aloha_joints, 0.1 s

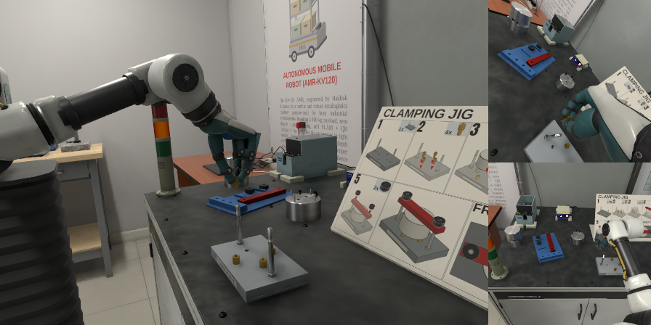R joints 17 69 97 75 -68 -12, 490 -509 134, 7 -3 -100, 95 30 6, 4, tips 14 37 124, 24 56 125, 6 56 125, -10 43 56, -22 41 51. Torso joints 362. Base. Camera 221 -1089 282, 44 88 -19, 89 -46 -6
[0.300, 1.200, 1.697, 1.315, -1.183, -0.203, 0.04, 0.014, 0.037, 0.124, 0.024, 0.056, 0.125, 0.006, 0.056, 0.125, -0.010, 0.043, 0.056, -0.022, 0.041, 0.051, 0.362, 0.000, 0.000, 0.000]

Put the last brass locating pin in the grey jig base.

[0.262, 1.261, 1.584, 1.407, -1.116, -0.302, 0.00, 0.015, 0.049, 0.120, 0.022, 0.049, 0.123, 0.006, 0.051, 0.123, -0.011, 0.043, 0.056, -0.022, 0.041, 0.051, 0.362, 0.000, 0.000, 0.000]
